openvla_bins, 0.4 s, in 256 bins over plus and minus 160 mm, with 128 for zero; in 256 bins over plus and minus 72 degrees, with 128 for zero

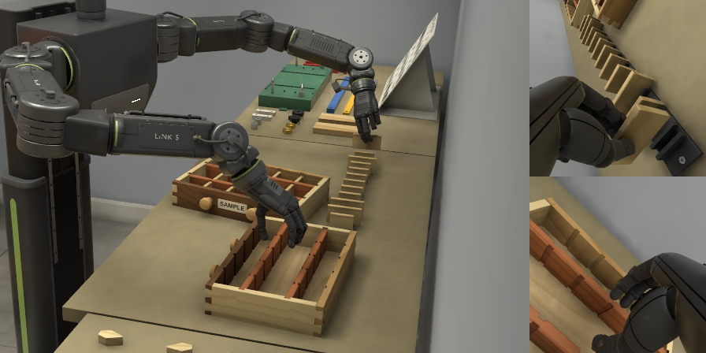R 26 107 1381, -2 92 38, 98 9 -17, 39, tips 13 14 104, 18 65 106, 3 65 105, -10 65 103, -23 67 91. L 269 -102 2005, 30 91 28, 23 -35 91, 3, tips 13 -32 105, 20 -48 106, 6 -47 106, -8 -34 52, -18 -33 47. Base. Camera 720, 4 -93 -38

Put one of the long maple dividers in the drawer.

128 128 128 128 128 128 122 128 128 128 128 128 128 128 128 128 128 128 128 128 128 128 112 124 76 128 128 129 0 128 128 128 128 128 128 128 128 128 128 128 125 128 128 126 128 128 128
